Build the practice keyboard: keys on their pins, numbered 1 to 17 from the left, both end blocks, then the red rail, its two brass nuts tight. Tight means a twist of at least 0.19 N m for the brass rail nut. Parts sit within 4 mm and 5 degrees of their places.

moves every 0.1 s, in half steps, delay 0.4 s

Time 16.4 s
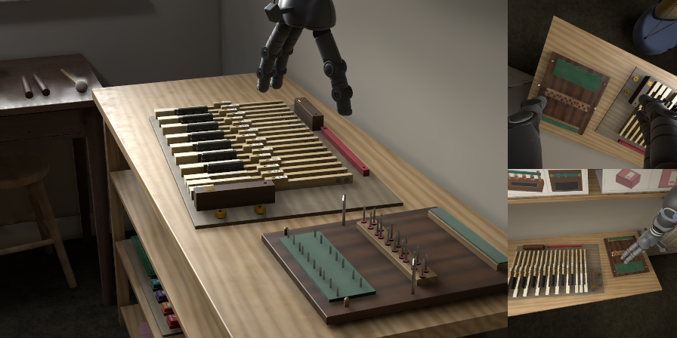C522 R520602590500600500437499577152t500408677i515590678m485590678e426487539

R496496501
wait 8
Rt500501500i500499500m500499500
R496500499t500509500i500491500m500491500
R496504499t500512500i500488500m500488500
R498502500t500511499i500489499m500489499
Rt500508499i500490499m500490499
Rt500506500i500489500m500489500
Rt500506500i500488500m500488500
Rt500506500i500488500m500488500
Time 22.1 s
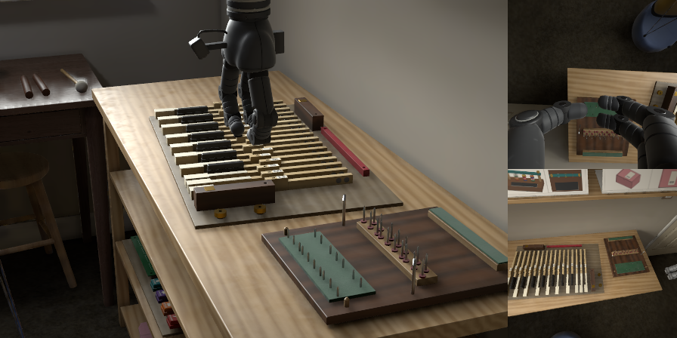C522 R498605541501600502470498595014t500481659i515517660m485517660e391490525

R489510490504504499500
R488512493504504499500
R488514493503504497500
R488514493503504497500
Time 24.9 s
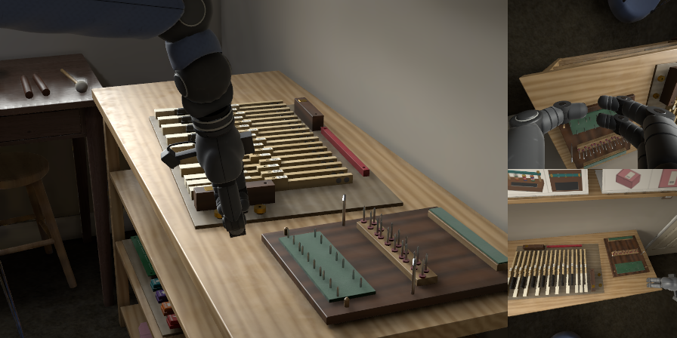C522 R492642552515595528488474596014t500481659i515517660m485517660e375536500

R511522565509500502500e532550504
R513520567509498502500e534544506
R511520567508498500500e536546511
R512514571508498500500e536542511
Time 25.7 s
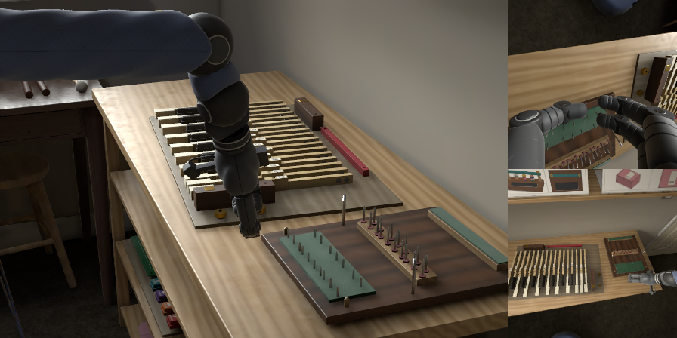C522 R498654579514591540488462592014t500481659i515517660m485517660e386558500

R511500576504496501500e544526520
R511496576504494499500e547520521
R512494578504494499500e547516523
R509494576504494501500e548514525
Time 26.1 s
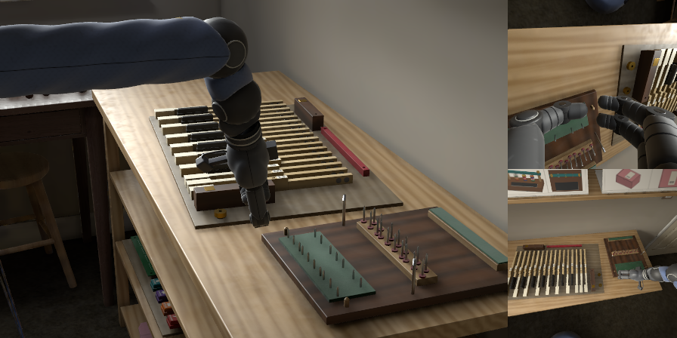C522 R501656596512589544486457589014t500481659i515517660m485517660e395565504

R507492575e550512526
R504492571500496502500e546506527
R498494571499494502500e549506531
R495496567499494504500e545502530
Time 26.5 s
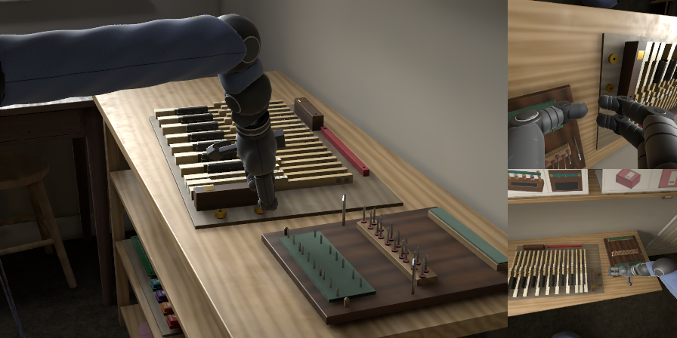C522 R504656612510588547483455587014t500481659i515517660m485517660e406570509

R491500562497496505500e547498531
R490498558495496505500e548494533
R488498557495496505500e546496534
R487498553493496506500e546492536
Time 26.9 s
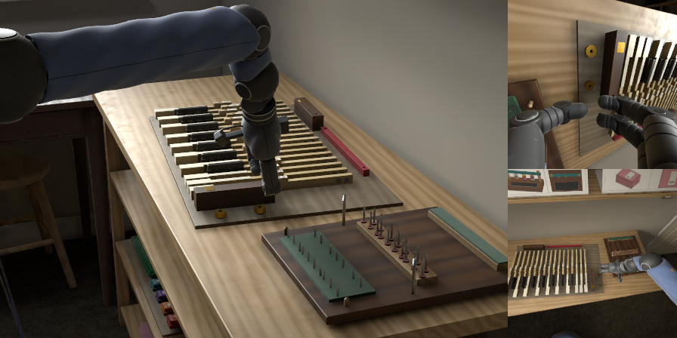C522 R505655628506588548480454587014t500481659i515517660m485517660e417572515

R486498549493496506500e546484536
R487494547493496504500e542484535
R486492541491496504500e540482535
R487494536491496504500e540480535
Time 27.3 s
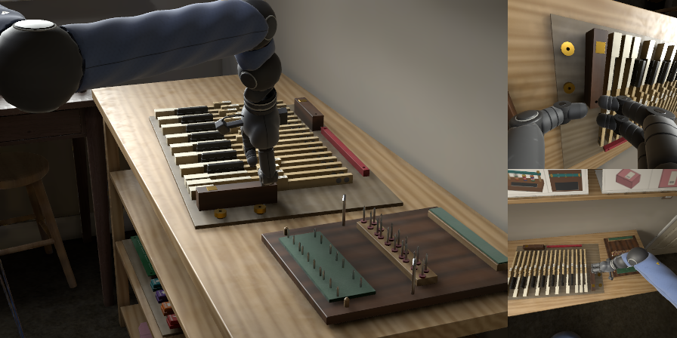C522 R503656641501589545480456588014t500481659i515517660m485517660e427571522

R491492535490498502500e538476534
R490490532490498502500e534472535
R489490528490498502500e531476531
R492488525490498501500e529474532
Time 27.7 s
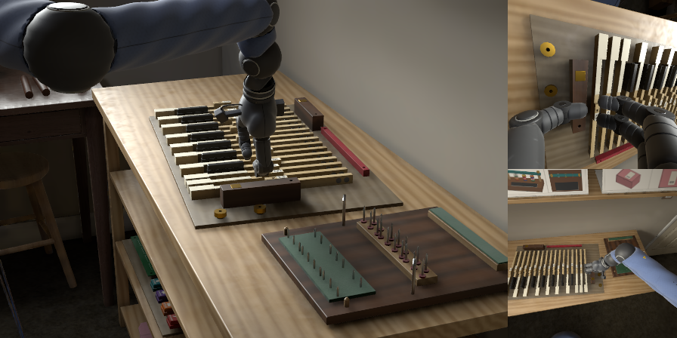C522 R500656650496592539479461590014t500481659i515517660m485517660e436567530

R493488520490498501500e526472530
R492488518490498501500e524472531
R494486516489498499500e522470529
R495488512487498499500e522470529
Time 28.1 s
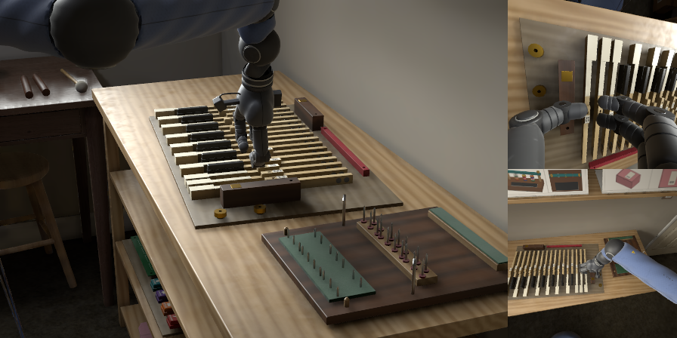C522 R498654656494594532478467592014t500481659i515517660m485517660e444561538

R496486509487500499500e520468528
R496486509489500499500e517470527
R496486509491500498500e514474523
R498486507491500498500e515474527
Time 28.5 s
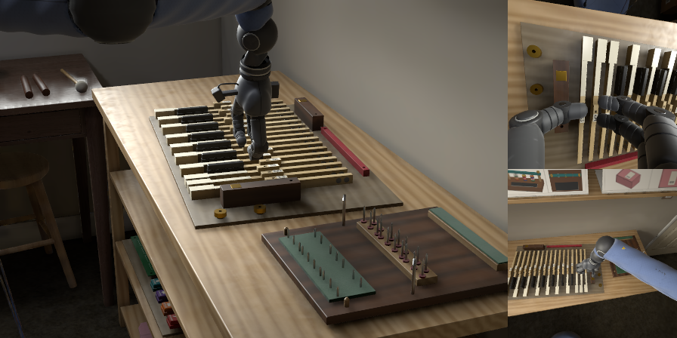C522 R497653659494597525476475594014t500481659i515517660m485517660e449554545

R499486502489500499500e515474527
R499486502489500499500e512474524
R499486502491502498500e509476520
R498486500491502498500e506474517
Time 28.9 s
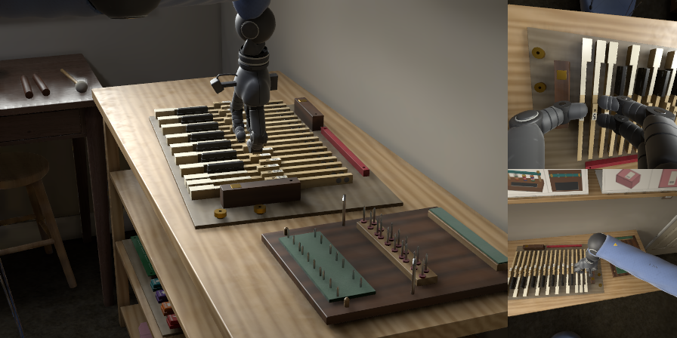C522 R497650661495599516476483596014t500481659i515517660m485517660e454545552

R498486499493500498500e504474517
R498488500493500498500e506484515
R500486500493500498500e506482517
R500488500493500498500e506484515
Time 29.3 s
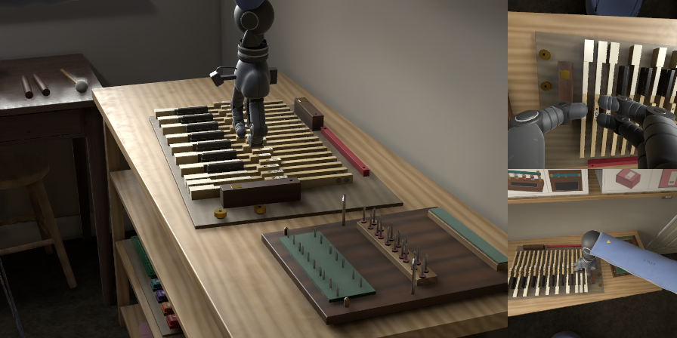C522 R497648661496599511477489597014t500481659i515517660m485517660e456541556

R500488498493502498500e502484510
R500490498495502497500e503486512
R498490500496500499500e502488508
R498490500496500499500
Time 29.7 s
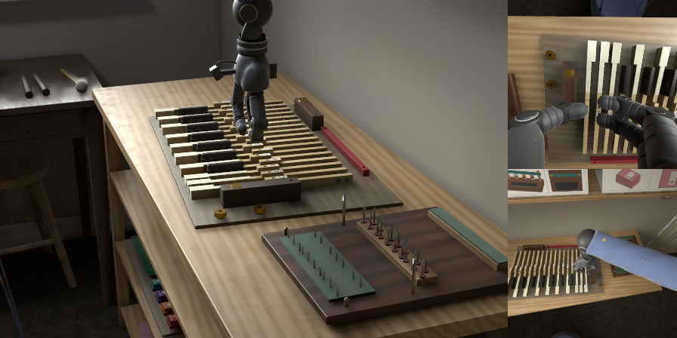C522 R498646660498600506477494597014t500481659i515517660m485517660e457535560

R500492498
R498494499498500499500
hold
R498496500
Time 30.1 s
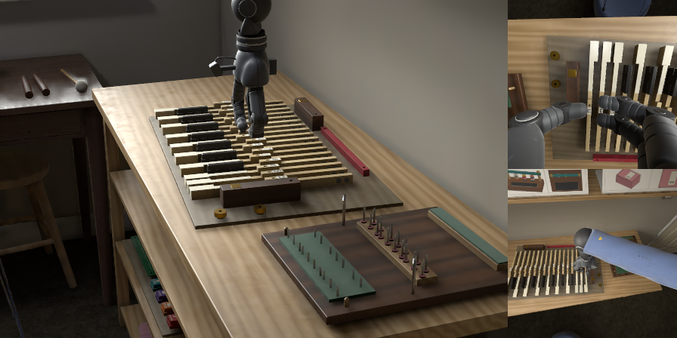C522 R498644660499600502477498597014t500481659i515517660m485517660e458531562

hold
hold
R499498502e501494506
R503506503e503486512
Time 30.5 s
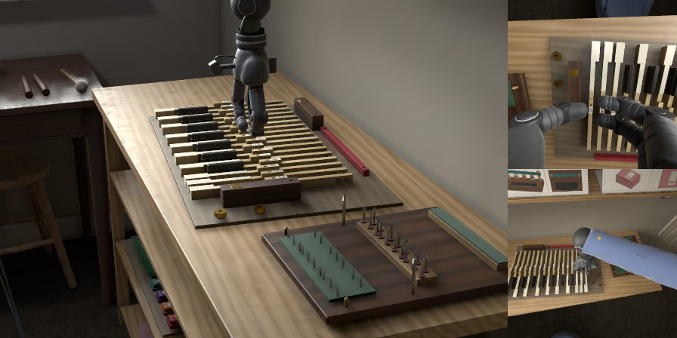C522 R498644659500600501478499597014t500481659i515517660m485517660e458530563

R512518507e508498516
R523540510e519520524
R534558512500500498500e523530527
R536560511500498498500
R532552510
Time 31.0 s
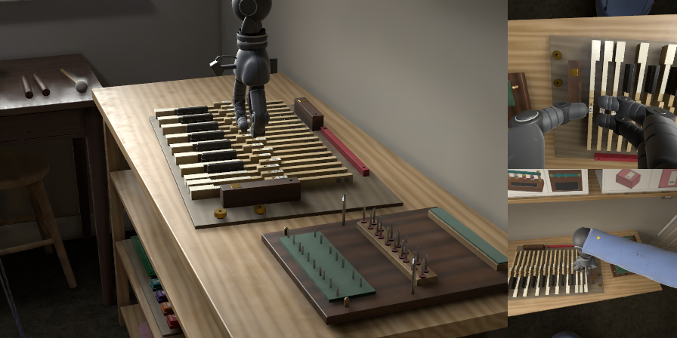C522 R499645659500600500478500597014t500481659i515517660m485517660e458528564

R521536509
R512522505
R505510505
R501502504
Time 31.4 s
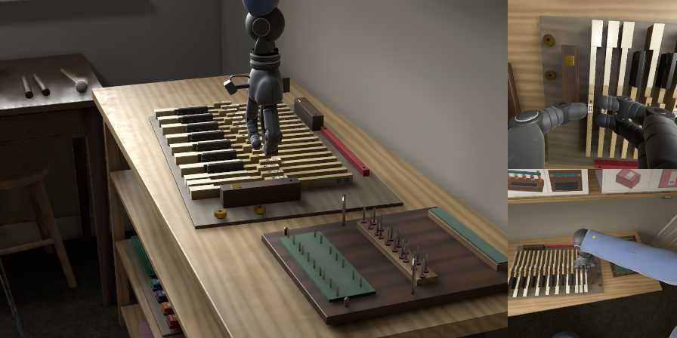C522 R507658662499600500477500597014t500481659i515517660m485517660e464534572

R499500502
hold
hold
R498496500
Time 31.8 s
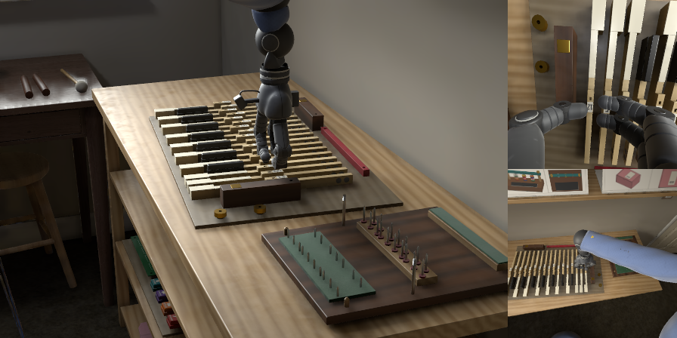C522 R510663663500600500477500597014t500481659i515517660m485517660e465536573

hold
hold
hold
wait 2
R498496500
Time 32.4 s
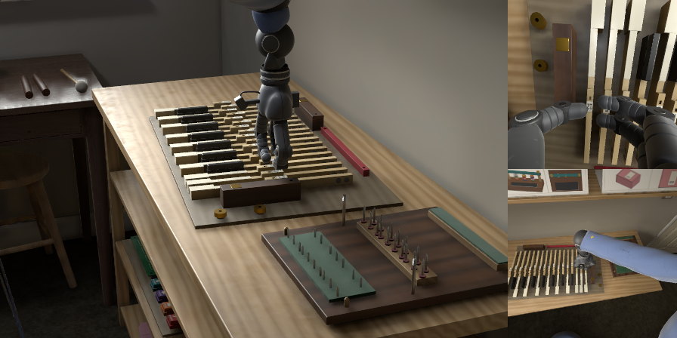C522 R510663663500600500477500597014t500481659i515517660m485517660e465536573

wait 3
R498502500
R500506500
R502512500
R504518499
R504522499
R504520499e502508501
R500514500
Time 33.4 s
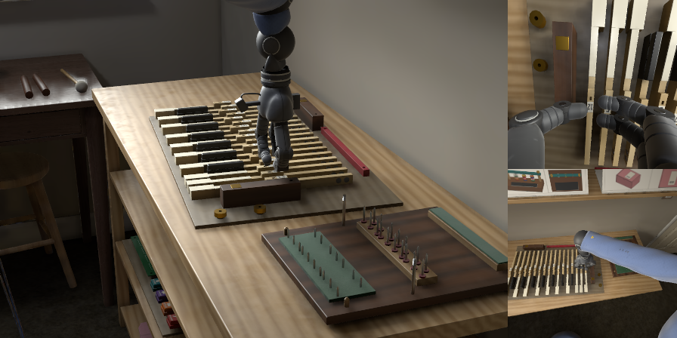C522 R511664663500600500477500597014t500481659i515517660m485517660e465537573

R498512500t500503501i500496500m500496500
R500512498502498501500t500504501i500495500m500495500
Rt500503502i500495500m500495500
R498512500502500501500t500502502i500495500m500495500
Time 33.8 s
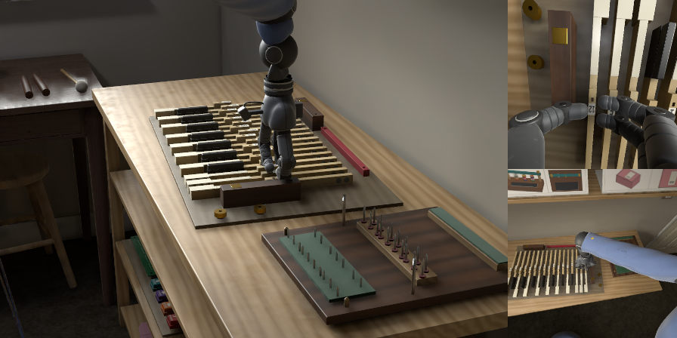C522 R512669662500600500477500597013t500482657i515517660m485517660e466539574

Rt500502502i500495500m500495500
Rt500502502i500495500m500495500
R498510500t500503502i500496500m500496500
Rt500503502
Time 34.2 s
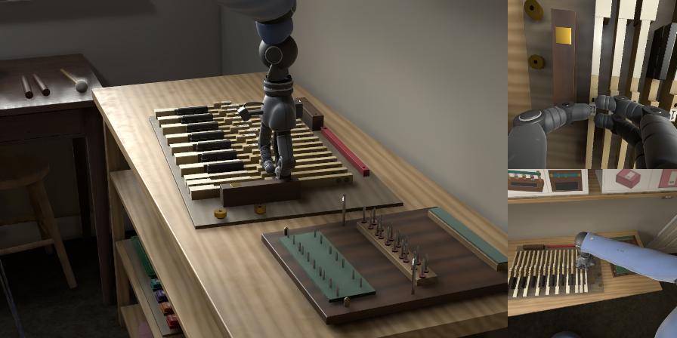C522 R512669662500600499476501597003t500487657i515512660m485512660e466539576

Rt500499501i500499500m500499500
Rt500501500i500497499m500497499
Rt500504498i500496497m500496497
Rt500506498i500495497m500495497
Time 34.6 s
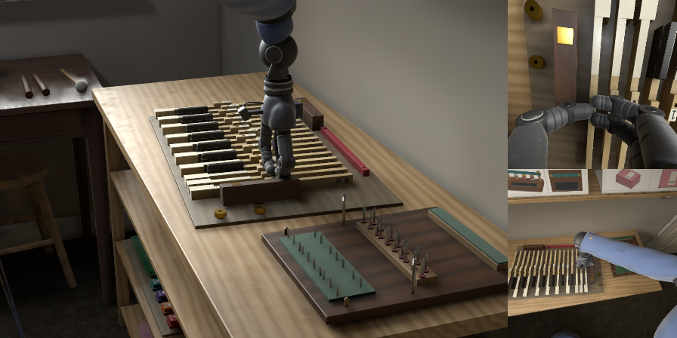C522 R512669662500600498477502597000t500489657i515507660m485507660e467539576

hold
Rt500500501i500499500m500499500
Rt500498502i500501501m500501501
hold
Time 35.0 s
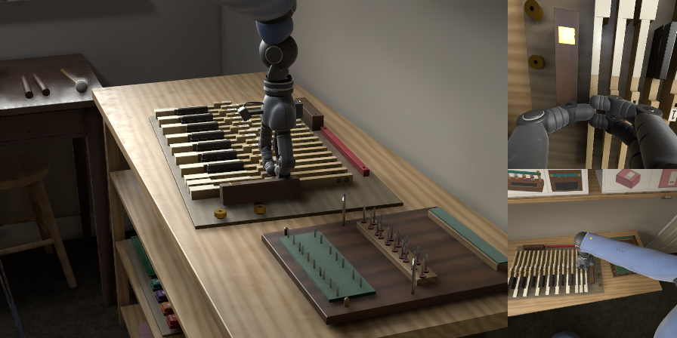C522 R512669662500600499477501597000t500492656i515505659m485505659e467539576

Rt500497502i500503500m500503500
Rt500494503i500507501m500507501
Rt500491503i500511501m500511501
Rt500492503i500510501m500510501
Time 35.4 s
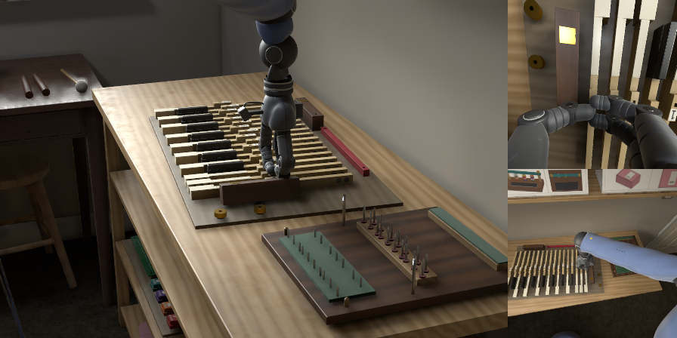C522 R512669662500600499477501597000t500491656i515505659m485505659e467539576

Rt500493503
Rt500493503
hold
Rt500494504
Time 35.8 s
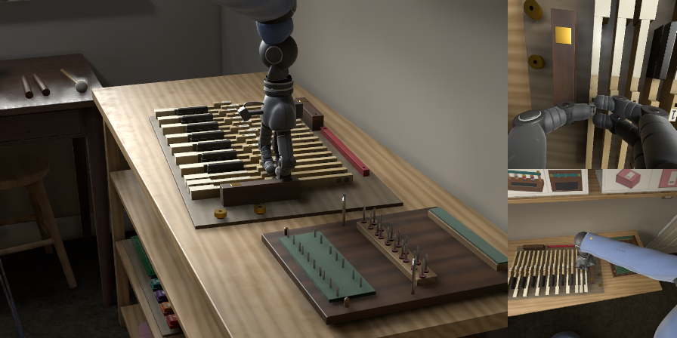C522 R512669662500600499477501597005t500486656i515513660m485513660e466539576

hold
Rt500495505
R498510499
Rt500496505
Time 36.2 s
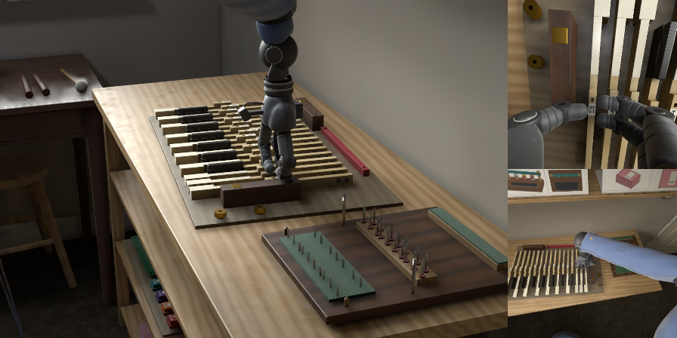C522 R512669662500600499477501597014t500482656i515518660m485518660e466539576

hold
R498504499t500496505
R498498499
R498492499
R498486499
R498486499
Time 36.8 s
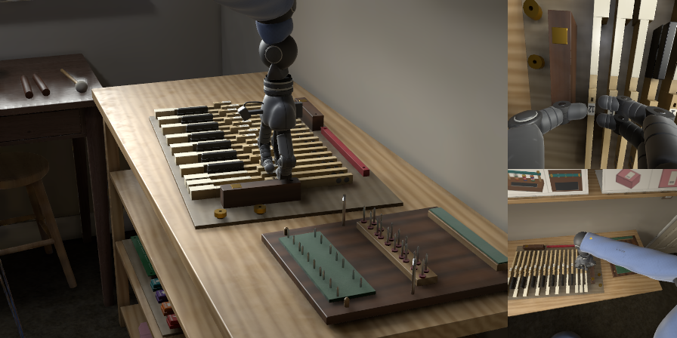C522 R512669662500600499476501597014t500481658i515518660m485518660e467539576

R496488501t500502499
Rt500503497
Rt500503497
Rt500502498
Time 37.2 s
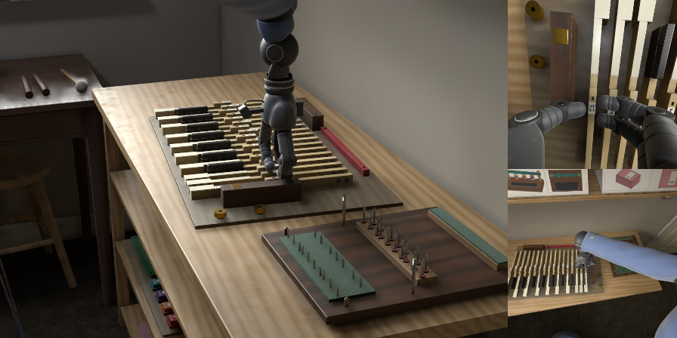C522 R512667662500600500476500597018t500478662i515518660m485518660e466538575

hold
hold
hold
hold
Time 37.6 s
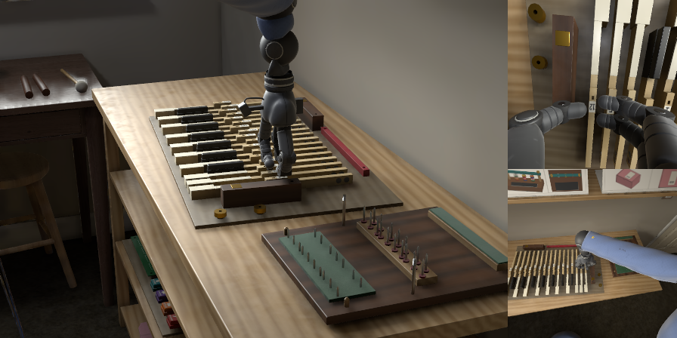C522 R512666662499600500476499597015t500481659i515518660m485518660e465538574

hold
R498500500
R498506500
R499512502
R497514503
R496512501
R496512501
Rt500504501i500495500m500495500
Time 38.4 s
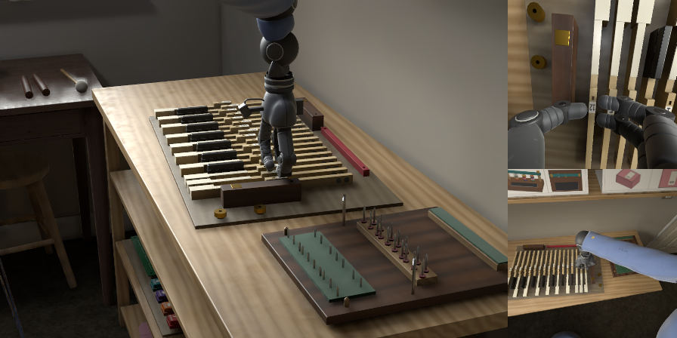C522 R512668662499600500476499597015t500481659i515518660m485518660e466539574

R498512499
Rt500504501i500494500m500494500
Rt500504501i500494500m500494500
R496512501504500501500i500494500m500494500
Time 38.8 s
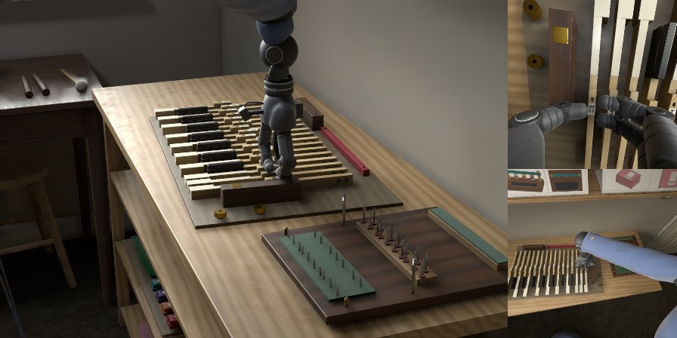C522 R512669662500600500476500597014t500482658i515518660m485518660e466539575

Rt500503501
Rt500503501
Rt500500501
Rt500500501i500498499m500498499
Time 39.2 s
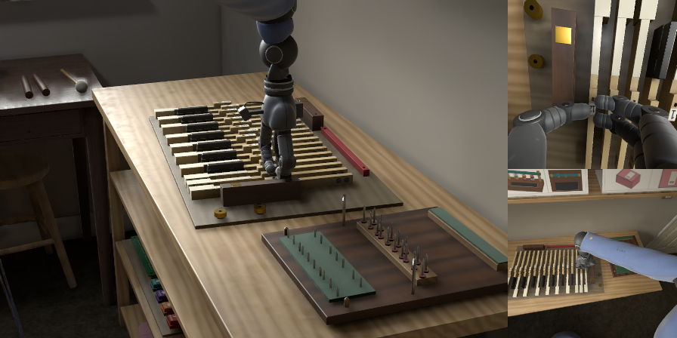C522 R512669662500600499476501597001t500487658i515510661m485510661e467539576

Rt500502500i500496498m500496498
Rt500504498i500494496m500494496
Rt500502499i500497497m500497497
Rt500496501i500504499m500504499
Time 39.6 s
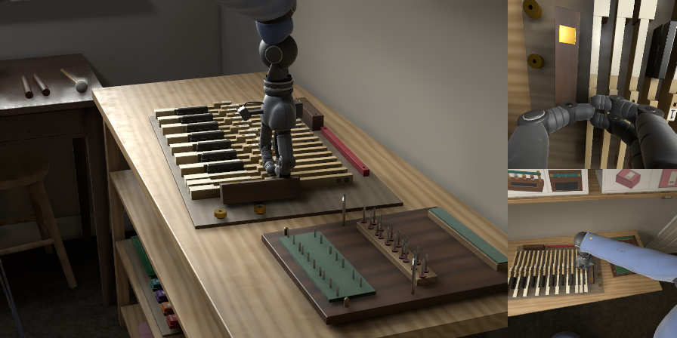C522 R512669662500600499476501597000t500491657i515507660m485507660e467539576

Rt500490503i500511501m500511501
Rt500488505i500512502m500512502
Rt500489505
Rt500492504
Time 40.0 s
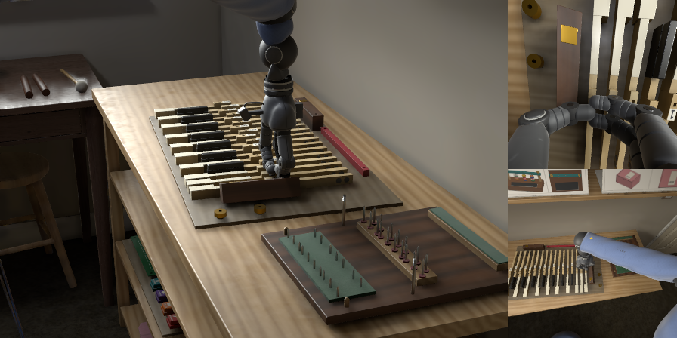C522 R512669663500600499476501597000t500493655i515504658m485504658e467539575

hold
Rt500495503
hold
hold
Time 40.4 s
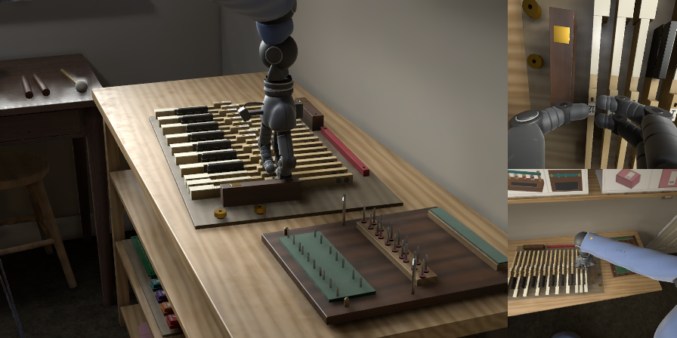C522 R512669662500600499476501597011t500483657i515516660m485516660e466539575

Rt500498503
hold
Rt500499504
R498506499
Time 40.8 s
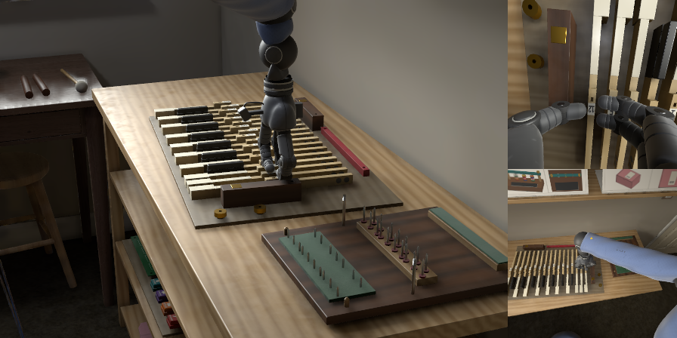C522 R512669662500600499476501597016t500479658i515517660m485517660e466539575

R498500499
R498494499t500499503
R496488499t500500502
R496486499t500500501
R496486501t500501498
Rt500501497
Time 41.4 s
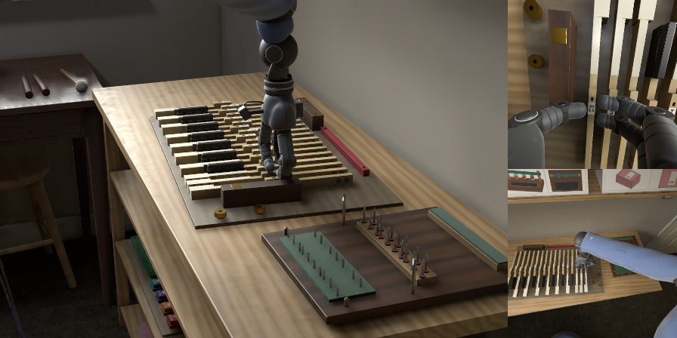C522 R512668662500600499476501597015t500480660i515517660m485517660e466539575

hold
Rt500501499
hold
hold
